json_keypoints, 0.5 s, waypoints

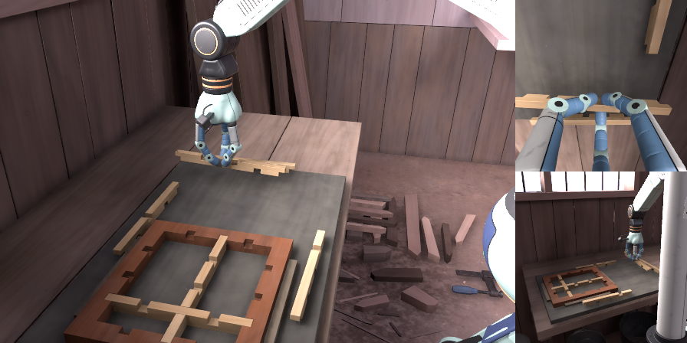R 591 75 68, 0 0 -100, 98 -19 0, 14, tips 0 -15 146, 9 3 146, -18 10 147. Base. Camera 31 815 505, 48 -75 -45, -84 -53 0
{"arm": {"points": [591.6, 75.4, 188.3, 574.9, 78.6, 68.3, 607.9, 72.1, 68.3], "thumb": [0.0, -14.8, 145.7], "index": [8.9, 3.2, 146.2], "middle": [-17.7, 9.7, 146.9]}, "base": [0.0, 0.0, 0.000]}

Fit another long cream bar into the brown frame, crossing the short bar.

{"arm": {"points": [568.3, 141.9, 204.4, 557.2, 147.2, 84.6, 574.4, 137.0, 84.2], "thumb": [0.0, -13.9, 145.3], "index": [4.3, 2.8, 144.8], "middle": [-12.2, 7.3, 145.0]}, "base": [-0.3, 0.1, 0.000]}
